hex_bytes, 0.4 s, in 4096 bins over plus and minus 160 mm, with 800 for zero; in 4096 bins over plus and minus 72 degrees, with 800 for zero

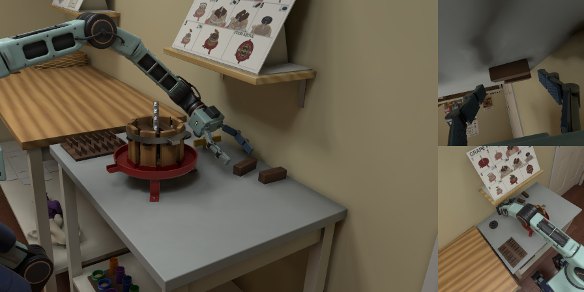R 83 501 1199, 67 50 -55, 63 0 78, 107. Base. Camera 550, 2 37 93, 100 -5 0

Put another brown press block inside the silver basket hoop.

7F58079407FB7FF7FB391800800800
